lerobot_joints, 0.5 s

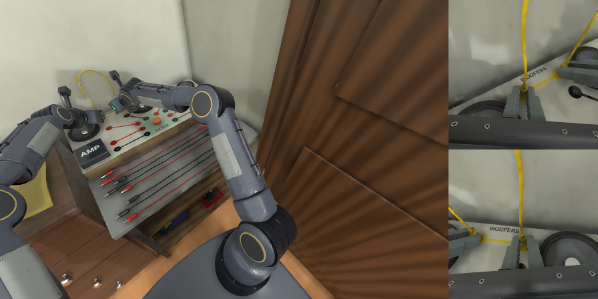R joints -2 56 18 53 -46 28 14, 793 -91 71, 75 21 -62, 26 -96 -1, 11. L joints -9 62 12 44 -15 31 -20, 791 2 65, 66 -42 -62, -53 -85 0, 11. Torso joints 295. Base. Camera 31 -48 543, 50 -39 -77, -62 -79 0
{"right_j1.pos": -2.5, "right_j2.pos": 56.2, "right_j3.pos": 18.0, "right_j4.pos": 53.1, "right_j5.pos": -45.8, "right_j6.pos": 28.5, "right_j7.pos": 14.1, "right_grip.pos": 10, "left_j1.pos": -9.1, "left_j2.pos": 62.4, "left_j3.pos": 12.2, "left_j4.pos": 43.6, "left_j5.pos": -14.5, "left_j6.pos": 31.4, "left_j7.pos": -20.0, "left_grip.pos": 10, "t1.pos": 294.7, "forward.pos": 0.0, "left.pos": 0.0, "turn_left.pos": 0.0}

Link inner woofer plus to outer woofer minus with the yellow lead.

{"right_j1.pos": -2.4, "right_j2.pos": 57.2, "right_j3.pos": 17.2, "right_j4.pos": 53.5, "right_j5.pos": -45.9, "right_j6.pos": 27.7, "right_j7.pos": 14.5, "right_grip.pos": 0, "left_j1.pos": -8.7, "left_j2.pos": 62.9, "left_j3.pos": 12.3, "left_j4.pos": 44.4, "left_j5.pos": -14.5, "left_j6.pos": 30.3, "left_j7.pos": -20.2, "left_grip.pos": 0, "t1.pos": 293.3, "forward.pos": 0.1, "left.pos": -0.1, "turn_left.pos": 0.0}
